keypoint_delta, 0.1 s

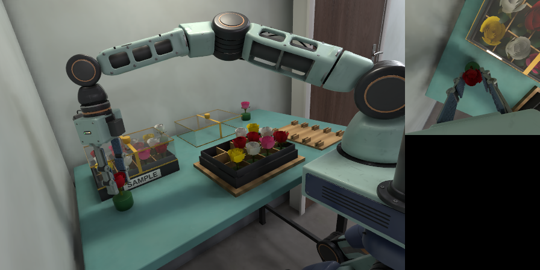R -260 289 500, 0 100 -1, 23 1 97, 41. Base. Camera 371, -4 35 93, 99 12 0

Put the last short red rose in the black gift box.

R500500500501500506499500495 B500500500
